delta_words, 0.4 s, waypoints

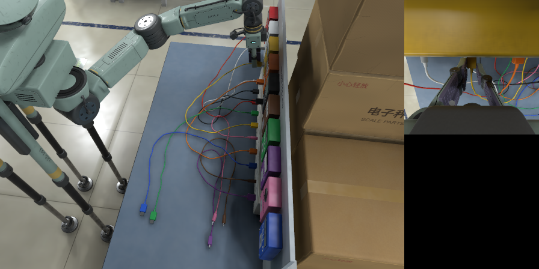R 208 790 894, 17 98 -3, -13 0 -99, 19. Base. Camera 975, 0 82 57, 100 0 0

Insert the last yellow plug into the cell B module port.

R right 11 near 3 tipright 1 close 19
